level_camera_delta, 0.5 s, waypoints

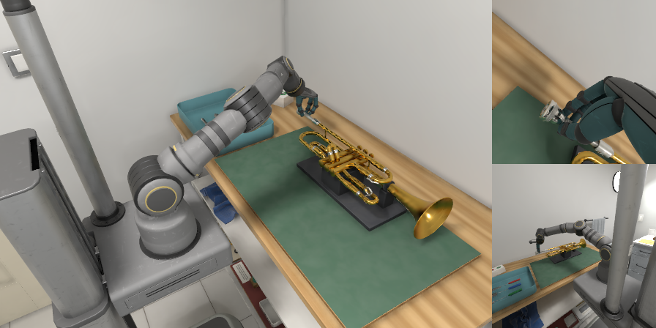R 156 608 1074, -4 100 8, 93 1 36, 8, tips 13 28 105, 21 47 106, 5 48 105. Base. Camera 747, -5 60 80, 100 8 0

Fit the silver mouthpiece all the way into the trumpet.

R502500495500500500492t501512496i499494498m499494498 B500500500
